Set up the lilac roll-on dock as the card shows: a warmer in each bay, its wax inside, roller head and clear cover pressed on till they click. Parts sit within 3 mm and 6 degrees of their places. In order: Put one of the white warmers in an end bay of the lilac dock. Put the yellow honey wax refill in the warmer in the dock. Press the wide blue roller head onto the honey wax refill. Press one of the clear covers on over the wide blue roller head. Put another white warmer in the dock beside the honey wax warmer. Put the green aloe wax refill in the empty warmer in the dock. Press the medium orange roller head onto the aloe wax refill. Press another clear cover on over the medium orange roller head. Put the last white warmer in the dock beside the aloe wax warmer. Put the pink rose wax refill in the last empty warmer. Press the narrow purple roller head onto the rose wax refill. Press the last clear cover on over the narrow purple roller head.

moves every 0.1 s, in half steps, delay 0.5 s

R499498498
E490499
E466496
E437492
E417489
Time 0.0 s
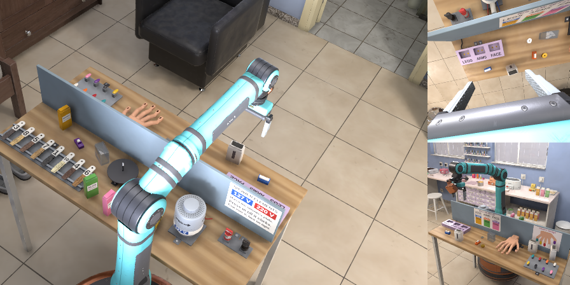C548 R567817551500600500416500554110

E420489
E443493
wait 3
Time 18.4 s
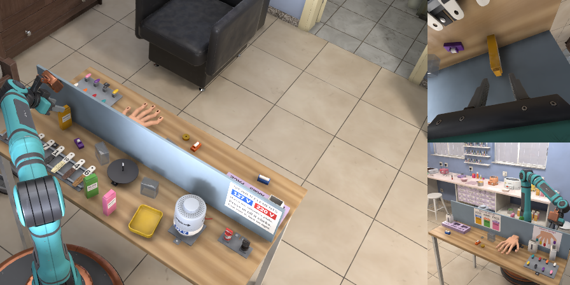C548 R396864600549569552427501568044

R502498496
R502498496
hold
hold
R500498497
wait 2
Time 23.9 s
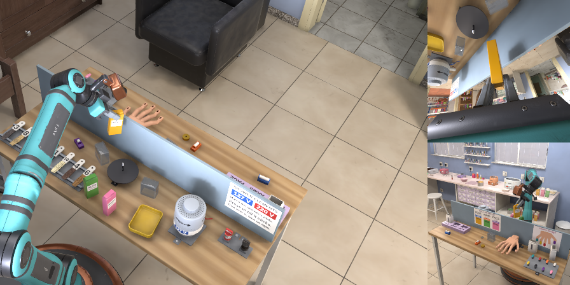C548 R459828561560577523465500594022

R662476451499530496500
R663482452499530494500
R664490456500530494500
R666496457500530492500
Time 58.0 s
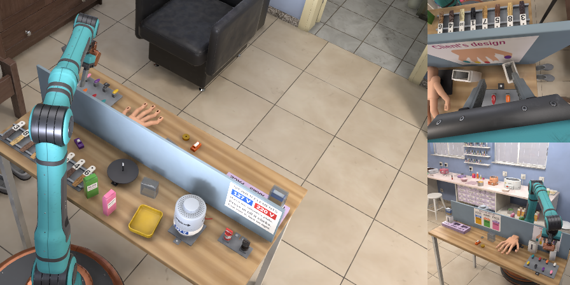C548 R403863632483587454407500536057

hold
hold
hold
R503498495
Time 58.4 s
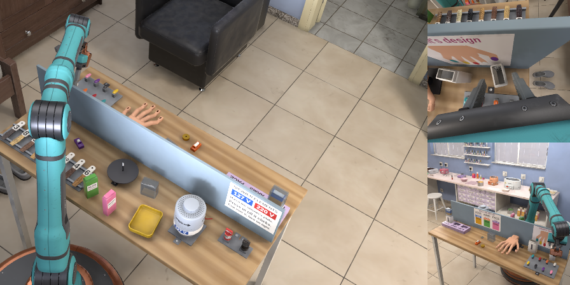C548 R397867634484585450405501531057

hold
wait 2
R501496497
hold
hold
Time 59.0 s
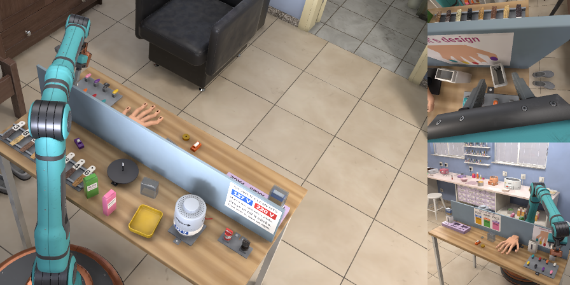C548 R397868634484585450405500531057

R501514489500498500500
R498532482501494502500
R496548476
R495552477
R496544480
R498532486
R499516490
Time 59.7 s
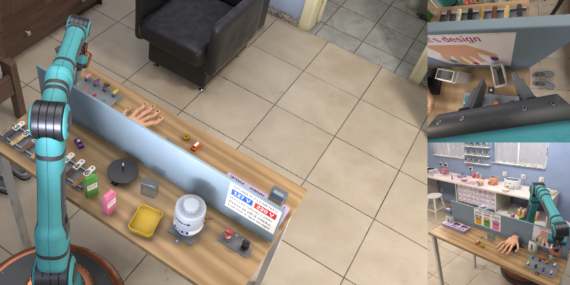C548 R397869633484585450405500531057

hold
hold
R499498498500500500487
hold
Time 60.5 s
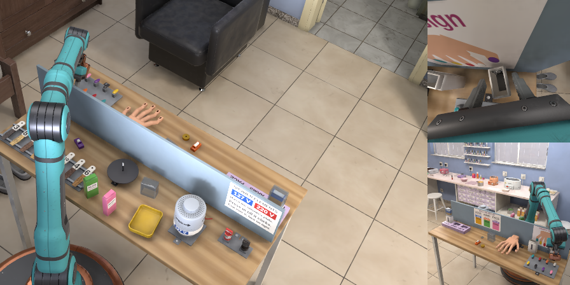C548 R396879629484585449404500529057

hold
hold
hold
R501492498
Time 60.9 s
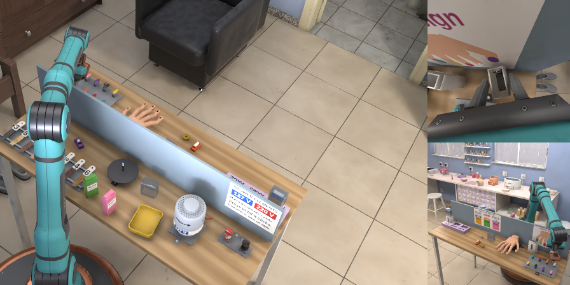C548 R396879630484585449404500529036

R502486499
R506472506
R510462512
R511458515
R510462514
R507474508
R505486503
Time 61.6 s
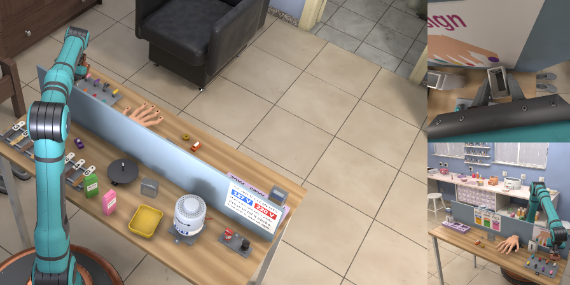C548 R396878630484585449404500529036

hold
hold
R520478502506496498500
R543458506511492497500
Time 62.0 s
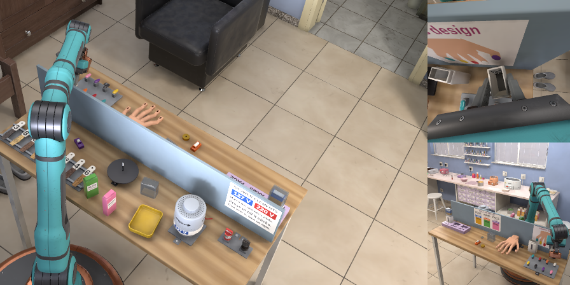C548 R398872632484585449404500529036

R580440503519484494500
R609434496527478494500
R632438484530474494500
R646444473530470495500
R653454459526468495500
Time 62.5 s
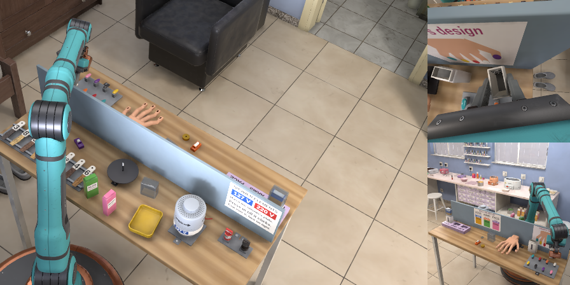C548 R399871633485585449404500529036

R654464450522468497500
R651474436516468497500
R649480427510470498500
R644486417504470498500
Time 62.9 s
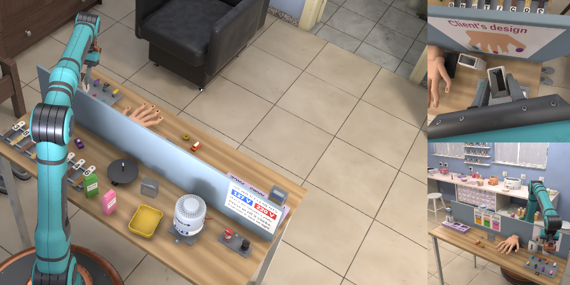C548 R414861633492591460402499518036

R644490414500470500500
R640494407496470500500
R639498405494472497500
R638500402492472497500
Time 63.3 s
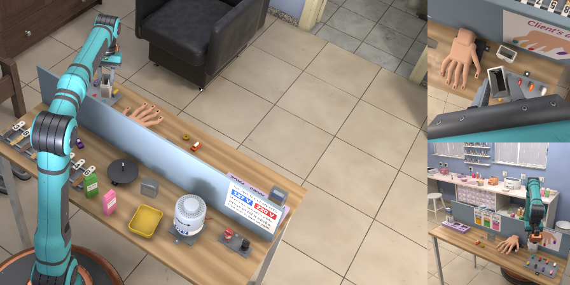C548 R440855626499596472400499500036

R638500400493472496500
R636502400491472496500
R634502398491472495500
R634502398491472495500
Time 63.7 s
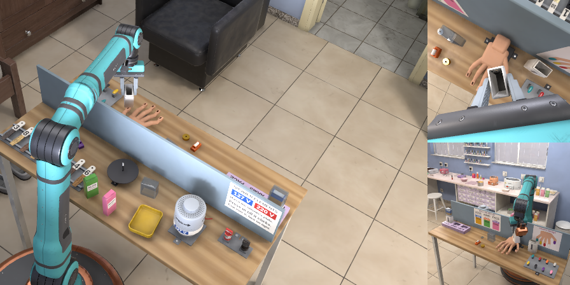C548 R463853613504596474401499483036

R633504399491472496500
R633504398491474496500
R633506398492474494500
R633506398490474493500
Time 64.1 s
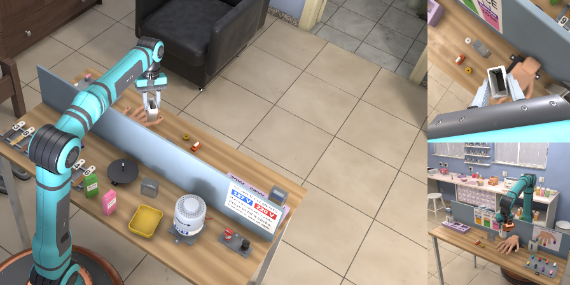C548 R486854597510595471405500468036

R632506398491472492500
R632508398491472492500
R632510399493472493500
R632510399493474492500
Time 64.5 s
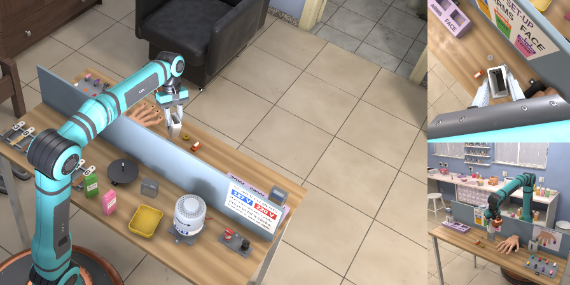C548 R509855580516593468412500453036

R633510399491474492500
R634512401491474492500
R633514402491474492500
R628516404494474491500
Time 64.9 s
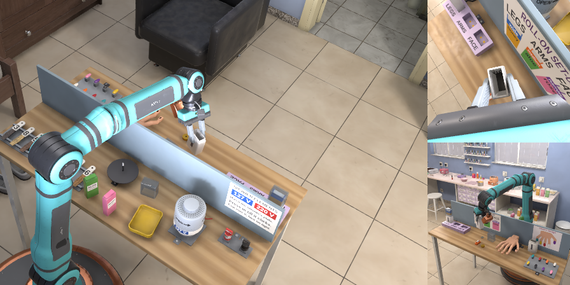C548 R531856563524591467420500440036

R621520408495476491500
R606526420495478491500
R589532435495482494500
R561538455496486495500
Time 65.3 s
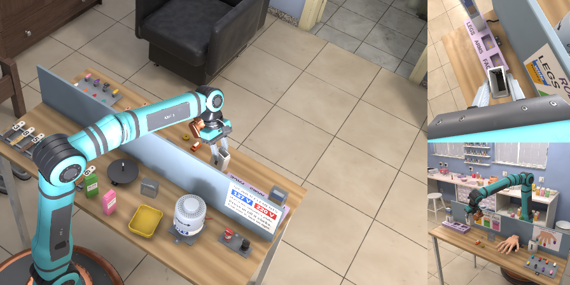C548 R553858547533589468430500429036

R538538471498492497500
R517528486
hold
hold
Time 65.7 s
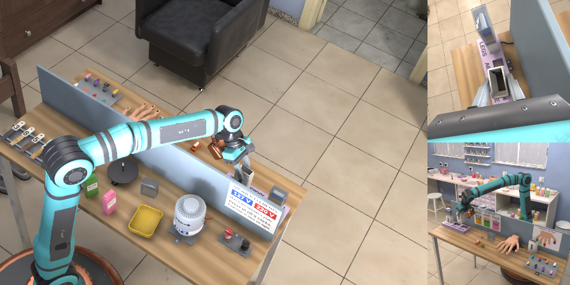C548 R574862532541586470440500420036

hold
hold
hold
R496496501
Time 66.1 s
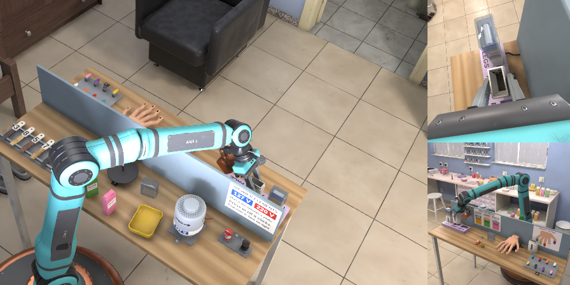C548 R583868525544585471445500416036

R494496502
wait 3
R497506499
R497512499
R497518499
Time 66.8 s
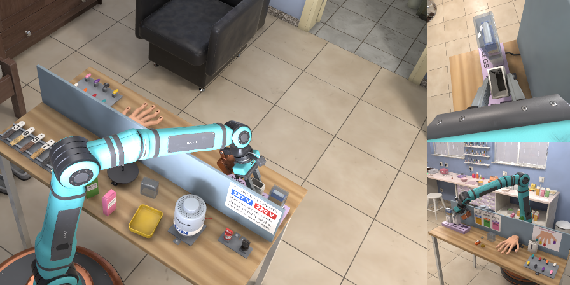C548 R583869525544585471445500416036

R497514499
R497514499
R497514499
R497518499
R497520499
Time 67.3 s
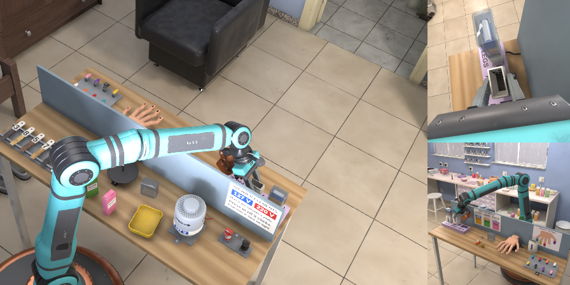C548 R583870526544585471445500416036

R497516499
R497512499
hold
R497502499
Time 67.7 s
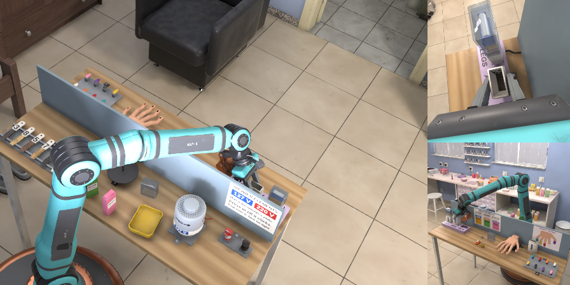C548 R583873526544585471445500416036

hold
hold
R497500499500500500514
hold
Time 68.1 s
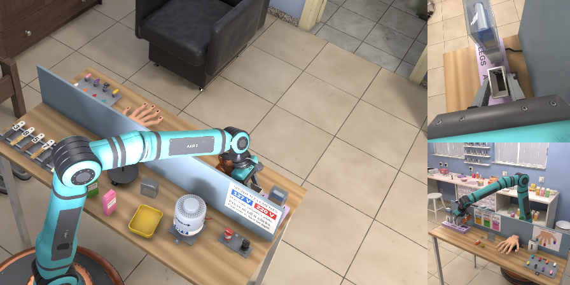C548 R583876525544585471445500416036

hold
hold
hold
hold
R494476502
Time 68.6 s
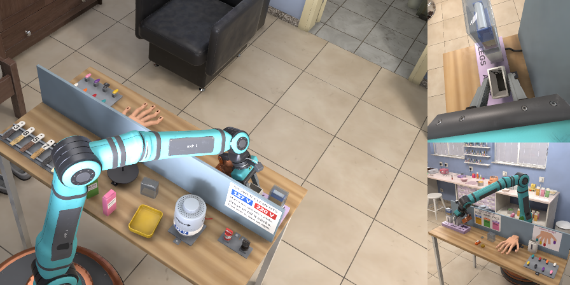C548 R583877526545585471445500416049

R489452505
R480424510
R471408514502504503500
R451400520505516508500
R427398527512530514494
R399402533516544520500
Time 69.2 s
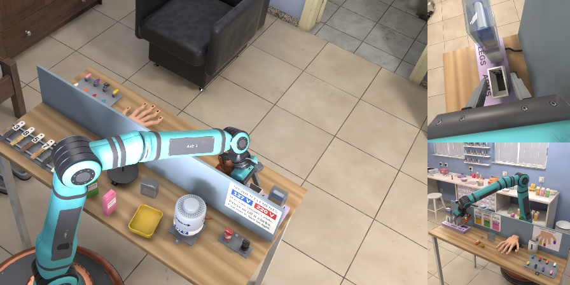C548 R583876526545585471445500416050

R377406536523554523500
R361416532527560525500
R349428528531562525500
R340444518533562522500
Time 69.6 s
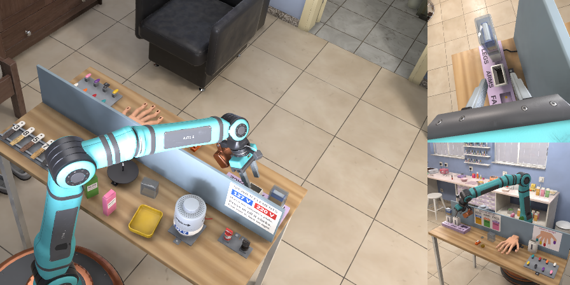C548 R577861528541586471442500419050

R336462509537562520500
R333480500537562516500
R331492494538560513500
R334502489539558509500
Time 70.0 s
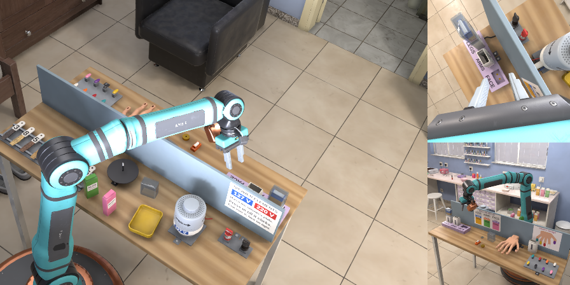C548 R558846534521594473420501440044

R337510486538556505500
R339518481538554502500
R341522481536552501500
R344526477536552498500
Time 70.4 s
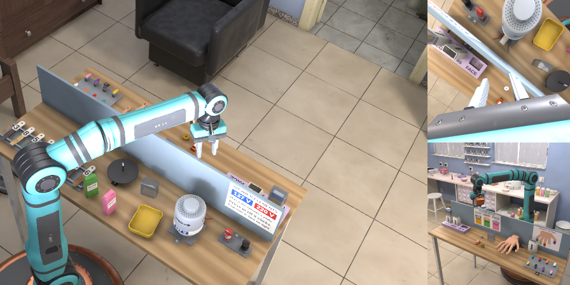C548 R531840536504599489404501471044

R348526477534552496500
R351530475533552491500
R355528476532550489500
R367528476530544489500
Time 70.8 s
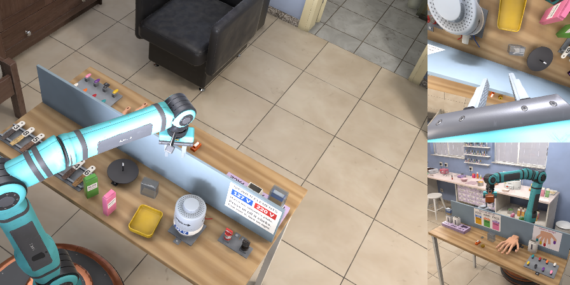C548 R504842533501600510400501503044

R383524477525540488500
R399522479522536490500
R418518483518530490500
R433516487516524492500
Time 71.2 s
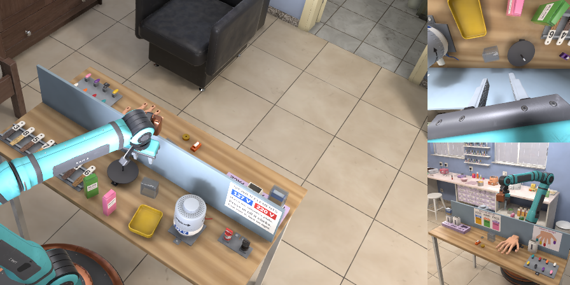C548 R479847530510596527406501533044

R444514490512520492500
R448512491510518493500
R453512491509516493500
R457510492508516494500
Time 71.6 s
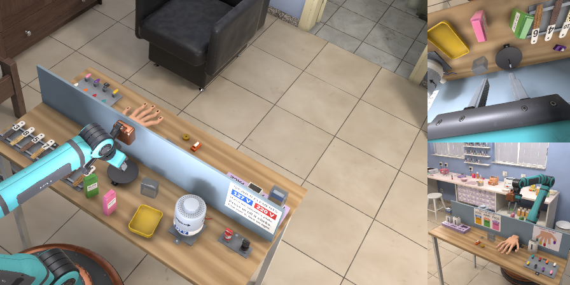C548 R459851526525590537416501555044

R459510493509514495500
R462510494506514495500
R465512495507514496500
R466512494506512494500
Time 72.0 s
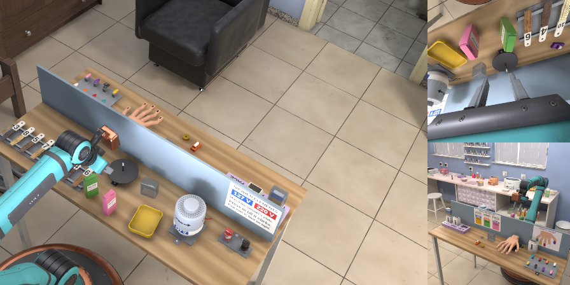C548 R449854524534586539424501565044

R467512496506512494500
R467514497505512494500
R467518497505514494500
R469522499505512494500
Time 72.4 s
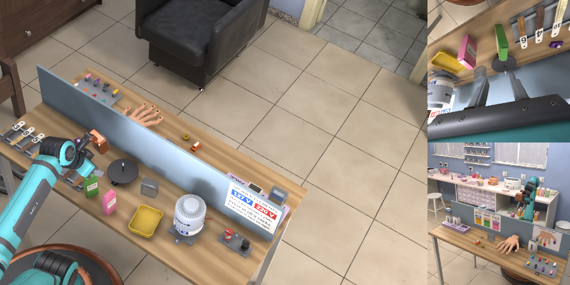C548 R442855522541582540430500571044

R476526501504512495500
R483530505502508497500
R491524505501506498500
hold
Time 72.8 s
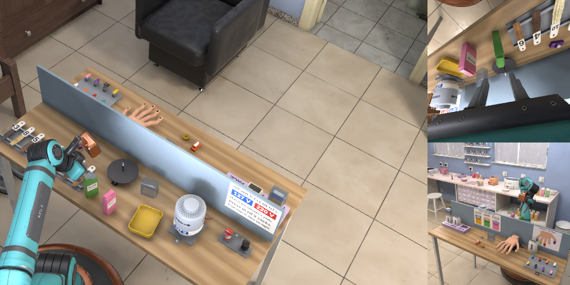C548 R437858521547579539435500576044

hold
hold
hold
hold
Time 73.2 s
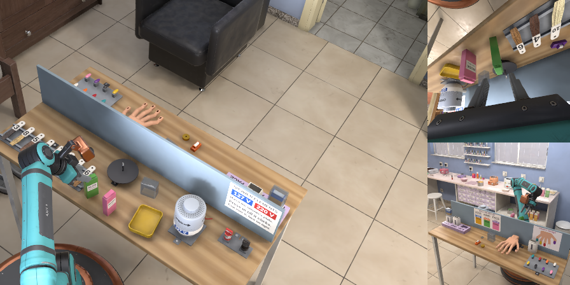C548 R433862521551577538440500580044

hold
R499500502
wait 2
R505516506500502500500
R512532511500504500500
R517546515
R517548514
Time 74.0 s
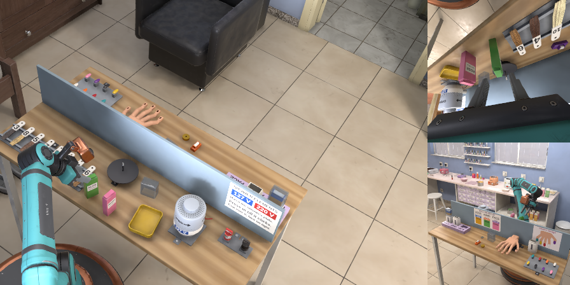C548 R433863522552577538441500581044

R514540512
R509530509
hold
R500506503
hold
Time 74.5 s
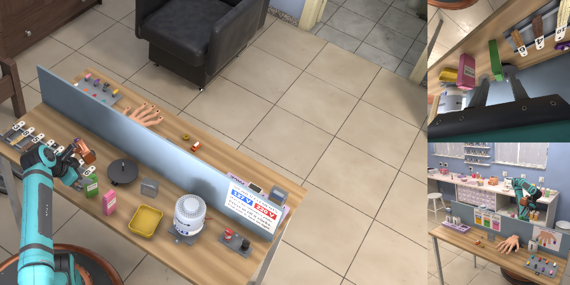C548 R435868523552577537442500582044

R499500502500500500486
hold
hold
R499500502
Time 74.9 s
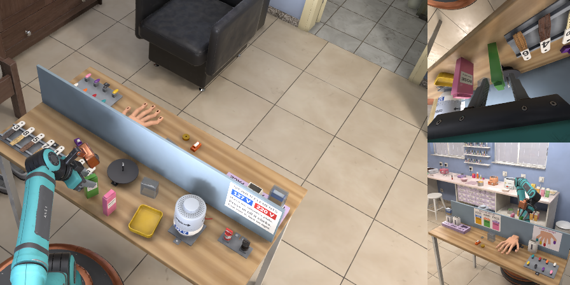C548 R437873524552577537442500582044

R499500502500500500487
hold
hold
hold
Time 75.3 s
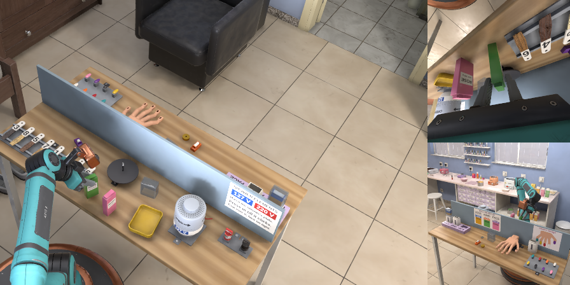C548 R437874524552577537442500582030

R499498502
R499494502
R499486502
R499472502
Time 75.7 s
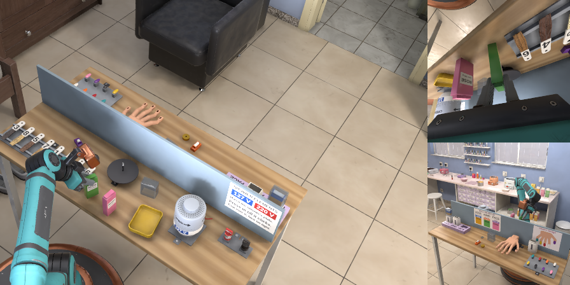C548 R437874524552577537442500582022

R499460502
R499456502
R499458502
R499472502
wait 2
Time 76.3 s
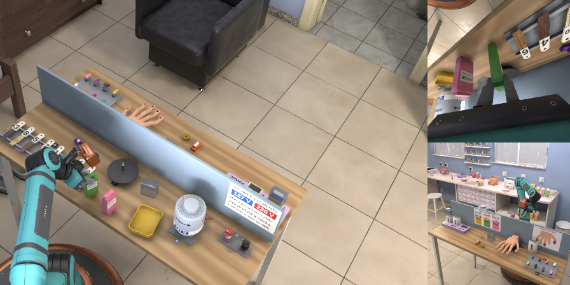C548 R437871524552577537442500582022

hold
R515478503500504500500
R531456505501508498500
R551440507500512497500
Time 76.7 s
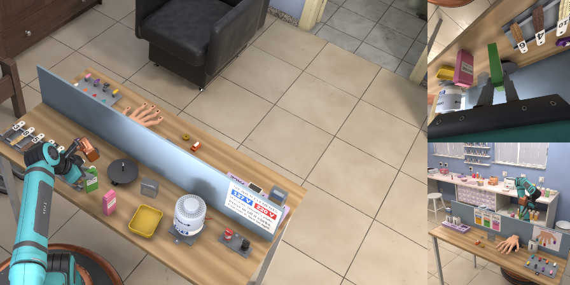C548 R437865524552577537442500582022

R563440507499516497500
R574442508499518497500
R580442508501520498500
R588440508502522497500
R595440507501522498500
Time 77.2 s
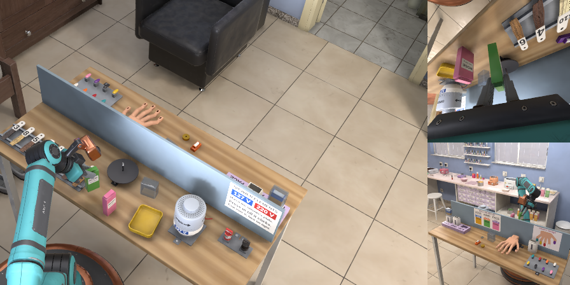C548 R439862525552577536444499583022

R605434507500526496500
R615430506499528497500
R626424507500532496500
R637420506500532496500
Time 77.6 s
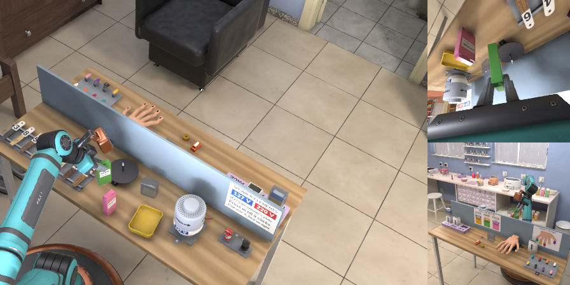C548 R450853526556577531451500587022

R646420505499534496500
R651420503499536496500
R653424503501538494500
R656430504501538494500
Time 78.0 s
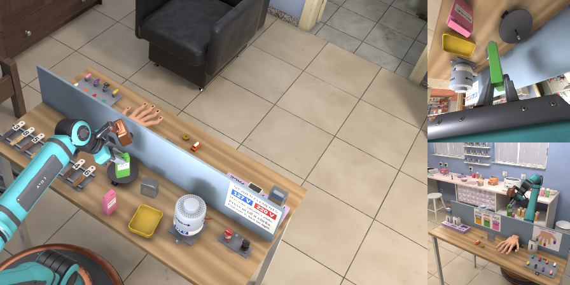C548 R467842527560576524464500593022

R659438506501536494500
R660448505498536494500
R662460507498536496500
R664474509500536496500
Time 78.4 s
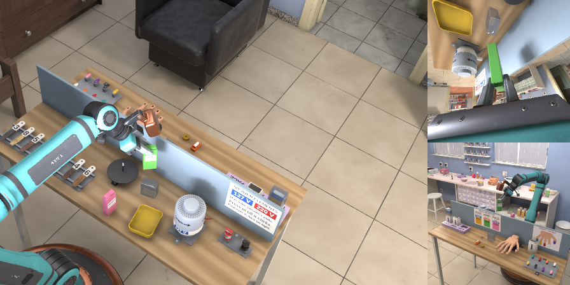C548 R490829528564576512482500598022

R665494507500536498500
R662512504500536498500
R658534499500536500500
R651552494500536500500
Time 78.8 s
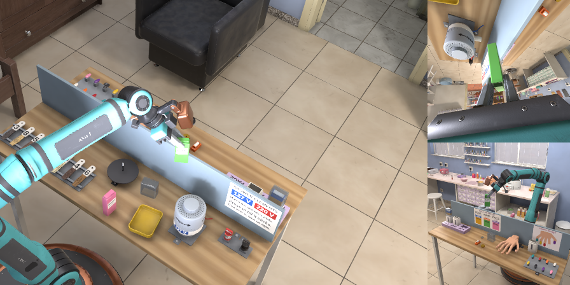C548 R516819529567574498503500600022

R643572489501536502500
R630584484501534504500
R610588483502530504500
R587586483502526504500
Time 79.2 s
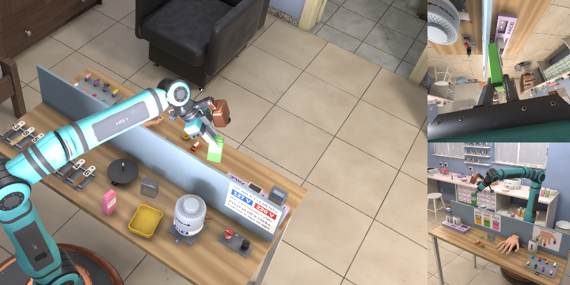C548 R544817530565574484524500597022

R559578487501518502500
R535566493501512502500
R517546497
R505524497
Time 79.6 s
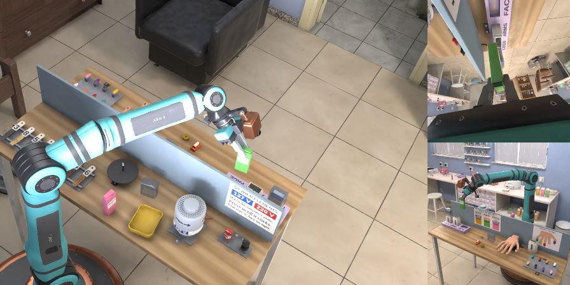C548 R568828529560575472543500590022

hold
hold
hold
hold
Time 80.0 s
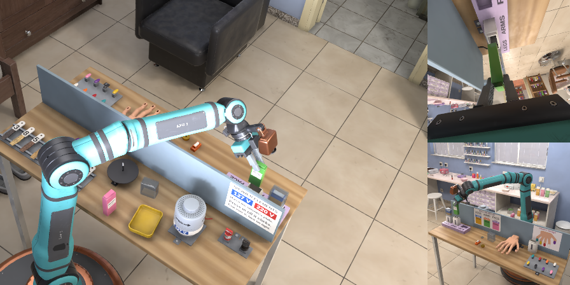C548 R581842526554577465554500584022

hold
R496494501
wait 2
R496502498
R496510498501500497500
R496514498
